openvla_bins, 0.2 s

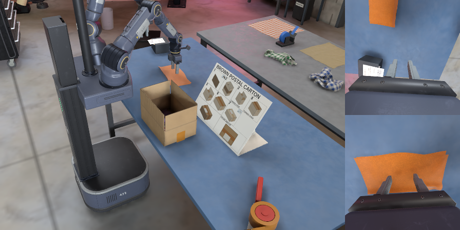R 17 -298 2089, 0 79 61, 39 56 -73, 59. L -187 -532 2115, -1 79 61, -88 29 -38, 29. Base. Camera 1083, 1 -79 -61

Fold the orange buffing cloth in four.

127 138 135 128 129 129 138 128 128 128 128 128 128 66 128 128 128
